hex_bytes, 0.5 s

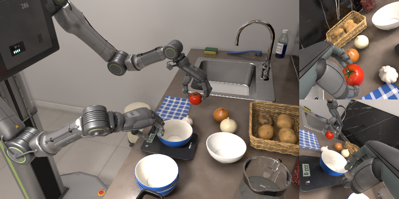R -33 580 707, 34 91 22, 78 -40 47, 21, tips 18 36 148, 25 75 149, 4 75 149, -15 76 145, -33 78 130. L 184 620 1021, 1 100 0, -93 1 38, 60, tips 18 -17 148, 28 -95 149, 7 -95 149, -12 -50 70, -26 -48 64. Camera 736, -3 52 85, 100 6 0

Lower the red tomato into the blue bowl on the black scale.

52B48B5EA96E6C7B21D02800800800800800800800800800800800800800800800DC18926EA7F87FBAB1992800800800800800800800800800800800800800800800
